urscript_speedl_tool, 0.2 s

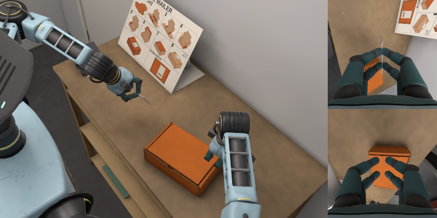R 164 856 518, -2 98 19, -62 14 -77, 12, tips 18 -14 131, 19 14 131, -19 13 131, -19 -13 131. L -109 806 746, 35 86 36, 61 -51 61, 0, tips 19 5 131, 19 -7 130, -19 -6 130, -19 6 130. Base. Camera 1018, 0 77 64, 100 0 0

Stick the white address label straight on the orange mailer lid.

speedl(in_tool([0.000, 0.000, 0.000, 0.00, 0.00, 0.00]), a=5) # right
rq_move(228) # right
set_thumb([0.000, 0.000, 0.000]) # right
set_index([0.000, 0.000, 0.000]) # right
set_middle([0.000, 0.000, 0.000]) # right
set_ring([0.000, 0.000, 0.000]) # right
speedl(in_tool([-0.216, -0.051, -0.003, -0.26, 0.07, -0.08]), a=5) # left
rq_move(255) # left
set_thumb([0.000, 0.000, 0.000]) # left
set_index([0.000, 0.000, 0.000]) # left
set_middle([0.000, 0.000, 0.000]) # left
set_ring([0.000, 0.000, 0.000]) # left
set_base([0.000, 0.000, 0.00])
